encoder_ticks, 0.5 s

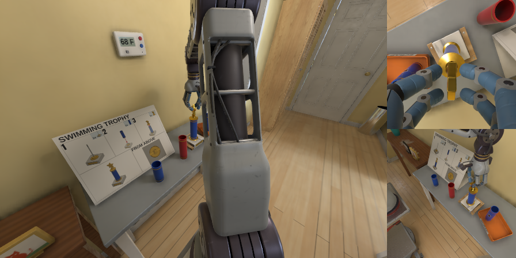R joints 40 25 85 0 70 -107, 750 -374 253, 0 0 -100, 39 92 0, 21, tips 18 -19 146, 18 18 147, -18 19 146, -18 -19 147. Torso joints 352. Camera 292 124 544, 57 -62 -55, -74 -68 0
2501,2338,3015,2048,2842,835,21,18,-19,146,18,18,147,-18,19,146,-18,-19,147,352

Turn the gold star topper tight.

2501,2339,3019,2048,2837,1578,21,18,-19,146,18,19,147,-18,19,146,-18,-18,147,352
